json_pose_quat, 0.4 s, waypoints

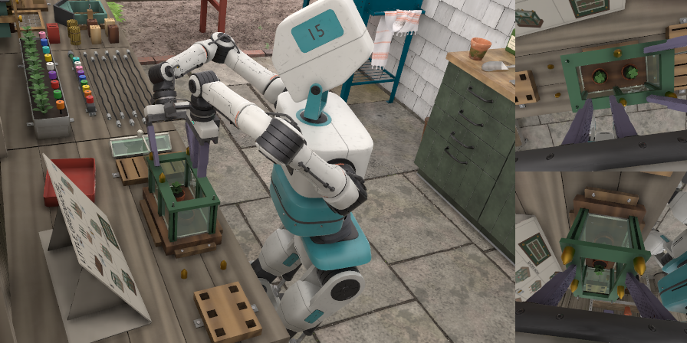R 443 -87 173, -10 62 -78, -99 -16 0, 99. L 390 27 220, 0 1 -100, 16 -99 -1, 34. Base. Camera 614 1207 1079, -26 -77 -58, -96 24 11
{"right": {"position": [0.443, -0.087, 0.173], "rotation": [0.216, -0.719, 0.610, 0.253], "gripper": 0.099}, "left": {"position": [0.390, 0.027, 0.220], "rotation": [0.003, -0.997, -0.082, 0.001], "gripper": 0.034}, "base": [0.000, 0.000, 0.000]}

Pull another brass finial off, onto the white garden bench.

{"right": {"position": [0.442, -0.087, 0.161], "rotation": [0.210, -0.721, 0.612, 0.249], "gripper": 0.100}, "left": {"position": [0.376, -0.024, 0.195], "rotation": [-0.001, -0.997, -0.081, 0.001]}}
